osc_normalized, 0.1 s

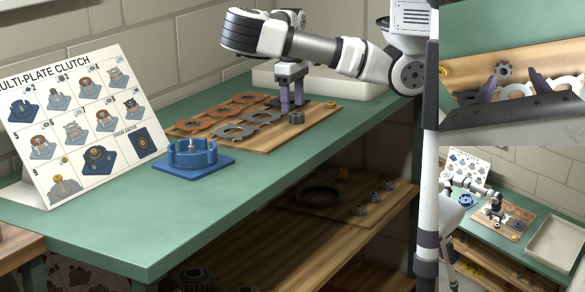R 610 -146 68, 0 0 -100, -7 100 0, 68. Base. Camera -336 1479 649, 56 -76 -35, -82 -58 -6

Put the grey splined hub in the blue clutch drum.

[-0.002, -0.058, -0.044, -0.010, 0.009, 0.028, -0.24, 0.000, 0.000, 0.000]
